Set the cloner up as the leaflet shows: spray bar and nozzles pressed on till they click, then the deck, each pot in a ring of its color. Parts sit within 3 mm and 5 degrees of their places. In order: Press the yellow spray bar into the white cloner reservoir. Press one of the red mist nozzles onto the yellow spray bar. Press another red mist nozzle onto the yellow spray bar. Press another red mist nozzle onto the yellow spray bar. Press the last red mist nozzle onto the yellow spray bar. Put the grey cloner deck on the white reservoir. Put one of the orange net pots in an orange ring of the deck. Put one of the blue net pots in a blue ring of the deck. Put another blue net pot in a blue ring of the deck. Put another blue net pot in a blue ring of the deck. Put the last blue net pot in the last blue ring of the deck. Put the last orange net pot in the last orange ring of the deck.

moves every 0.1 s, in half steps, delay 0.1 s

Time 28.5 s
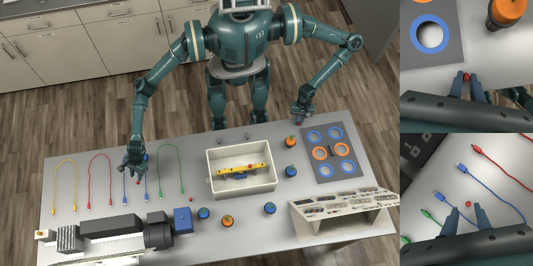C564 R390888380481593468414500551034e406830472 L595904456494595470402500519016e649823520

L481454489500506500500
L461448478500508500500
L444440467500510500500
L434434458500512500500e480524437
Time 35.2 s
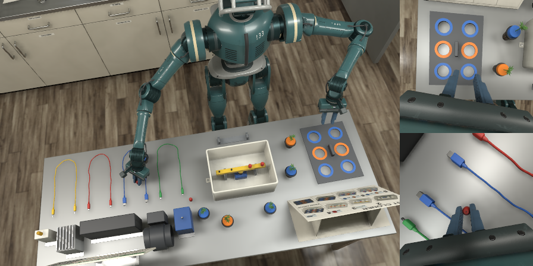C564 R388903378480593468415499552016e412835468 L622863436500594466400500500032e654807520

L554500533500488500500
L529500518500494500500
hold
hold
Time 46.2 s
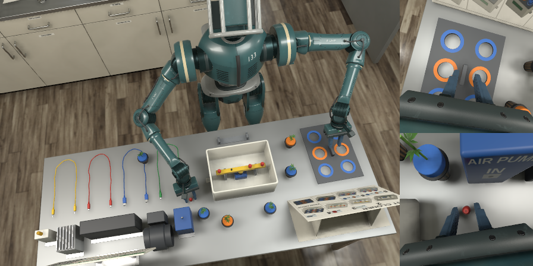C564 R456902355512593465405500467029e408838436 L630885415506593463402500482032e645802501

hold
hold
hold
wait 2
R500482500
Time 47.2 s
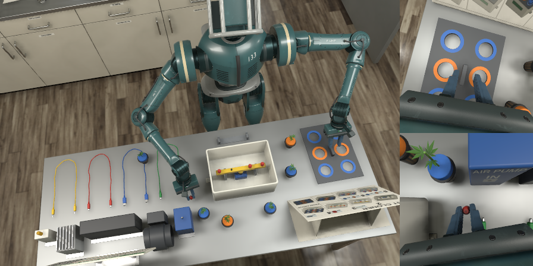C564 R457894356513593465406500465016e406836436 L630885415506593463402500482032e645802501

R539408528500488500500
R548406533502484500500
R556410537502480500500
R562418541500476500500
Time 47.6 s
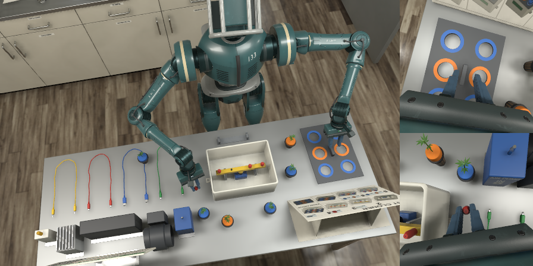C564 R466875363516593466410500456016e403831434 L630885415506593463402500482032e645802501

R570428544500476498500
R582450546502480498500
R594472549502482500500
R597498549500486500500
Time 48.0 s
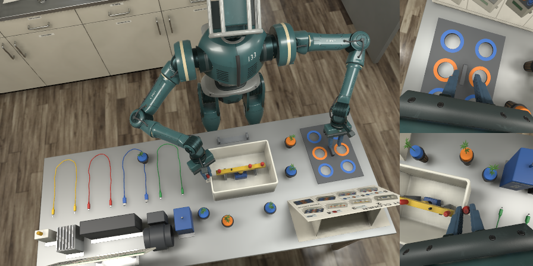C564 R482862372522593469418500442016e407829429 L630885415506593463402500482032e645802501

R596516547500490500500
R588526541500492500500
R576528534500492498500
R551530523500492498500
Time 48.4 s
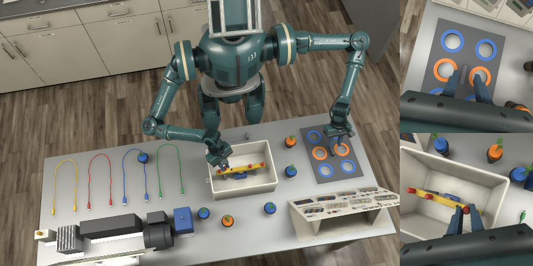C564 R501865382524593471423500436016e419835423 L630885415506593463402500482032e645802501

R525526513
R508516504500498500500
hold
hold
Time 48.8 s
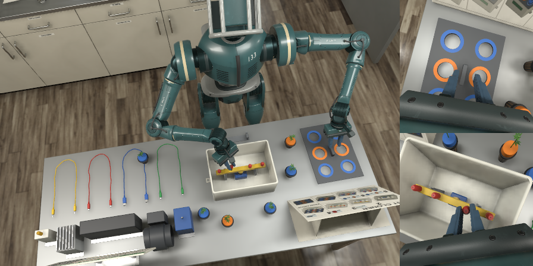C564 R506869384525593472425500434016e424838423 L630885415506593463402500482032e645802501

R500500500
R500504500
R500518500
R500530498
R500530498
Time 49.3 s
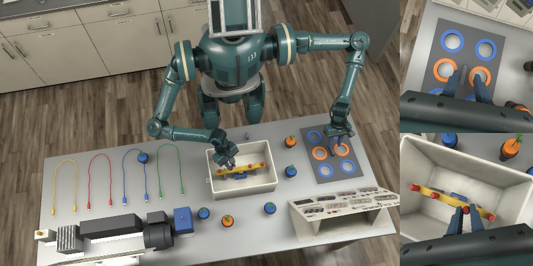C564 R506872384525593472425500434016e424839424 L630885415506593463402500482032e645802501

R500524500
R500520502
R500520500
R500524500
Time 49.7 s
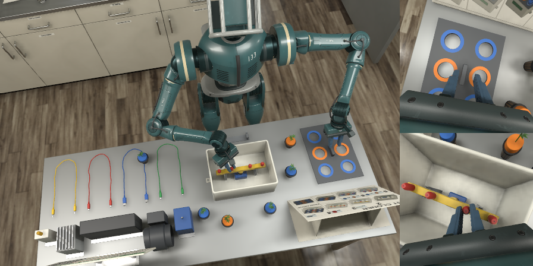C564 R506876384525592471425500434016e423840425 L630885415506593463402500482032e645801501

R500528500
R500522500
hold
hold
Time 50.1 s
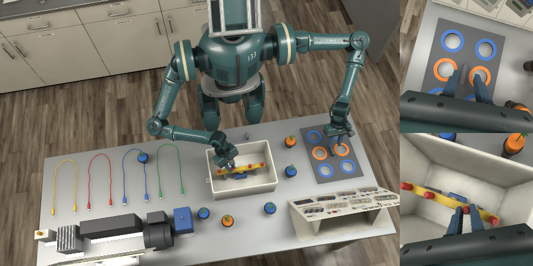C564 R506877384526592470425500434016e423841426 L630884415506592462402500482032e645801501

R500510500
R500498500
R500496500
hold
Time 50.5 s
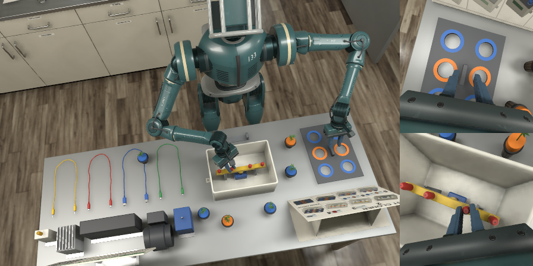C564 R506877384525593472425500434016e423841425 L630885415506593463402500482032e645802501

hold
hold
R500498500500500500514
R500500500500500500511
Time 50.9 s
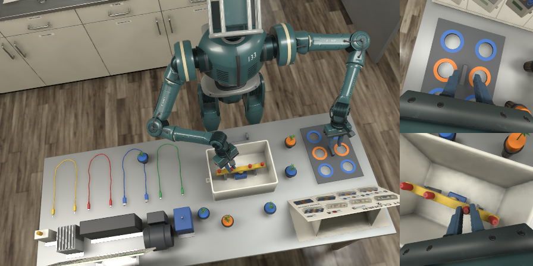C564 R506877384525593472425500434017e424841425 L630885415506593463402500482032e645802501

hold
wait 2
R500502500
hold
hold
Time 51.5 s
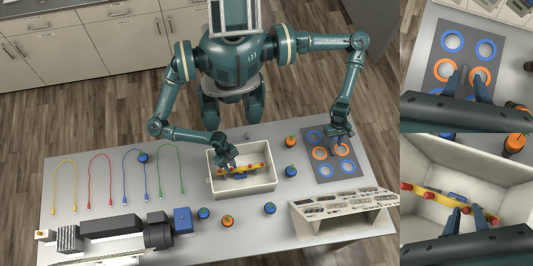C564 R506877384525593472425500434027e424841425 L630885415506593463402500482032e645801501

hold
R500480500 L502522500
R498460494 L504546500502502498500
R500452470500504500500 L504562500
R497456446500506500500 L504560498
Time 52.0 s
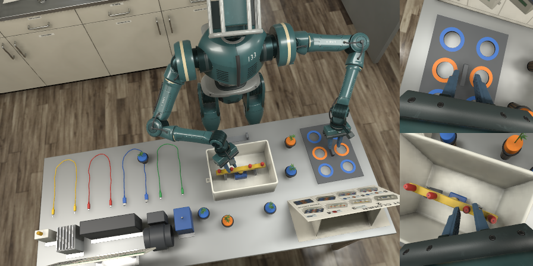C564 R506873383525593472425500434027e424839424 L630889415507593463401500483032e645804500

R496458420498506500500 L502550500
R493460403498508500539 L500534500500500500468
R492472393498510500500 L500518500
R490488389498512498500
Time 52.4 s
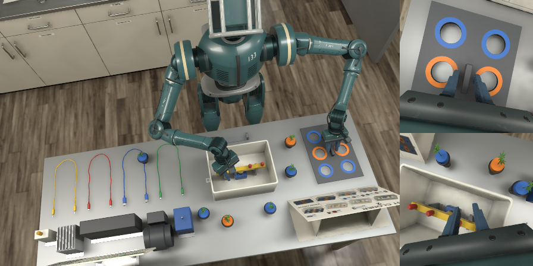C564 R506864368524593470422500438030e428834418 L631900415507593464401500483032e644810497

R488508389498516498500
R486526393498516500500
R485538397496514500500
R485544403496510500500
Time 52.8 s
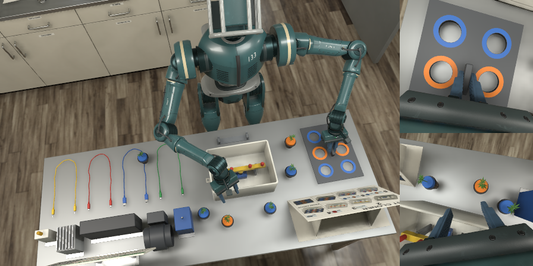C564 R503864345521592468416500446066e436830412 L631901415507593464401500483014e644810497

R486542421496508500500
R489534443
R496520470498502500500 L500500500
R499506488498502500500
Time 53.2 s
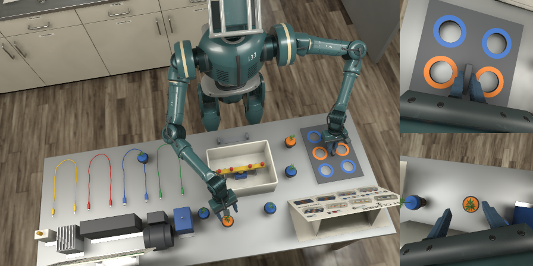C564 R501872329520592465413500451066e446827409 L631901415507593464401501483014e644810497

hold
hold
hold
hold
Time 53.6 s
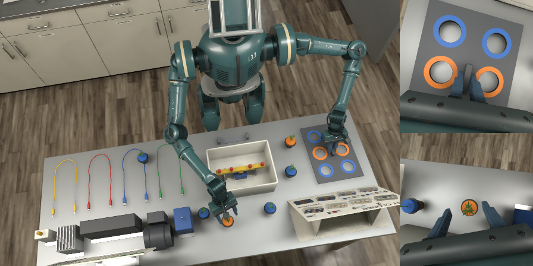C564 R501873327520591465413500452066e447827408 L631901415507593464401501483014e644810497

L498470500500504500500
L496438500500508500500
L490408495498516500500
L480396493500522500500
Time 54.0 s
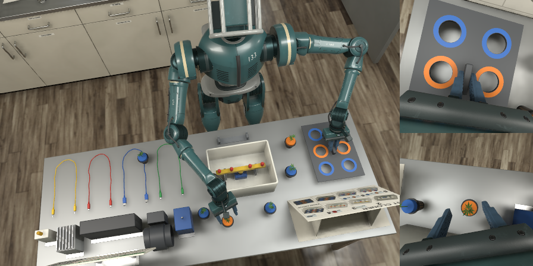C564 R501873327519591464413500452066e447827408 L630893415505593464401501487014e645807498

L467394486500526500500
L453402483498530500500
L435412482498534500500
L423426482500534500500
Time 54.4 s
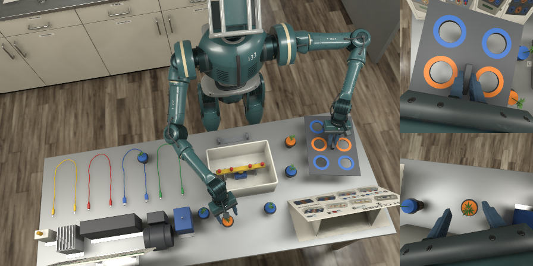C564 R501873327519591464413500452066e447827408 L623872412498593463400501508014e646799501

L409444481500536500500
L405460481498536500500
L401472485498538500500
L399480487500538502500e489538441
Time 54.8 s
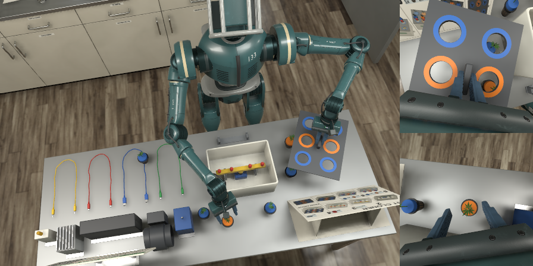C564 R501873327519591464413500452066e447827408 L604861408489593465406501533014e645804495

L400488491500536502500
L402492493500536500500
L404496497500538500500
L404496499500538502500
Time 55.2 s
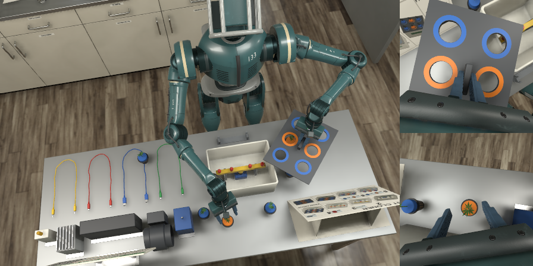C564 R501873327519591464413500452066e447827408 L583859406479593470418501558014e642813483

L406496501498536502500
L408496503498536500500
L408496505500538500500
L408498503500538500500
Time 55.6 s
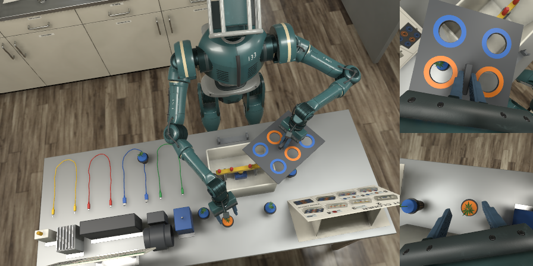C564 R501873327519591464413500452066e447827408 L563858406472593476437501578014e636820469

L406498497500536502500
L404498491500536502500
L401496479500536500500
L400498467500532500500
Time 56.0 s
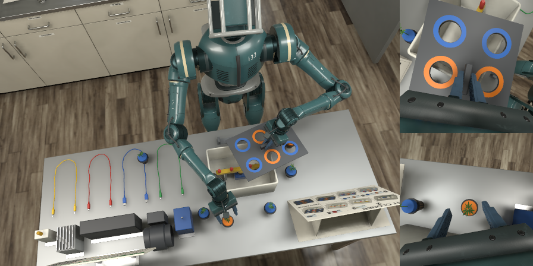C564 R501873327519591464413500452066e447827408 L543858405466593485461500592014e625826454

L404500453500526500500
L413502441498522502500
L425500438498518502500
L439504441498514502500
